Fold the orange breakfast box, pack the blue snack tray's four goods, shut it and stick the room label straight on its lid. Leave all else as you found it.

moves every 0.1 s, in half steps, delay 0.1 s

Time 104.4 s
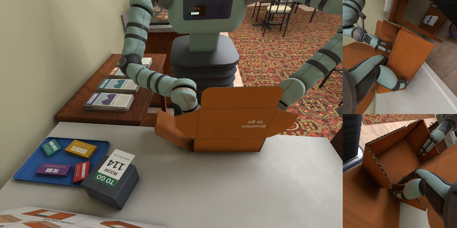C541 R516630362470594488595529490018t512535604i517546605m504585605e456580418 L571630361499592460600501500023t514474603i518438606m503439606e641536397

L507492500495498501500t500494498m500507498
L506492501493498500500t500490497i499514497m500507498
L504492500493500500500t500489497i499514497
L504492500496500500500t500488496i499514496m500507498
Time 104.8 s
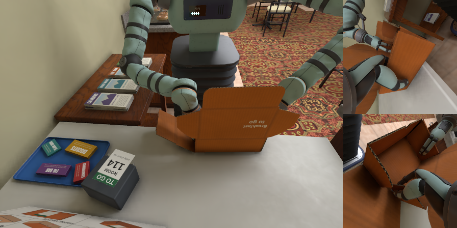C541 R516630362470595488595529490019t512535604i517546605m504588605e456580418 L572629361498590456600502500020t514474603i518440605m503442605e643538400

Lt500487496i499515496
Lt500486495i499516495m500508498
hold
Lt500485494i500517495
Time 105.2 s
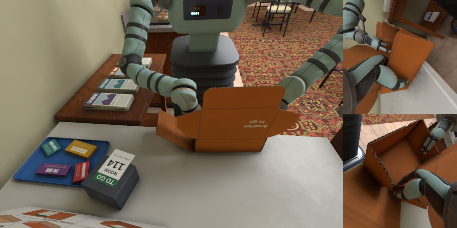C541 R516630362470595488595529490019t512535604i517546605m504588605e456580418 L572629361498589455600502499019t514473603i517441605m503442605e643538400

Lt500483493i500518495m501509497
L501494498503500499500t500482493i500518495m501509497
L501490498510500499500t500481492m501509497
L501488498514498499500t501480492i499516495
